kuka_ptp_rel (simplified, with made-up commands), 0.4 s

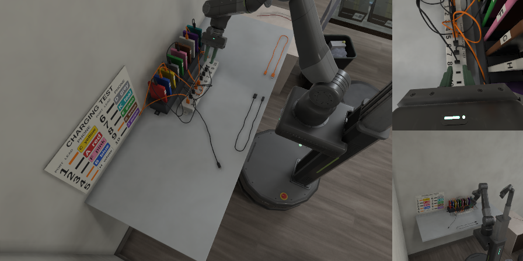R joints 11 49 72 35 70 -118, 593 -40 83, -1 55 -84, 100 2 0, 24. Torso joints 485. Base. Camera 275 754 991, 20 -41 -89, -90 -44 0

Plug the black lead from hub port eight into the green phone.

PTP_REL {A1 -12.40, A2 -14.43, A3 13.66, A4 -27.48, A5 -10.73, A6 25.46}
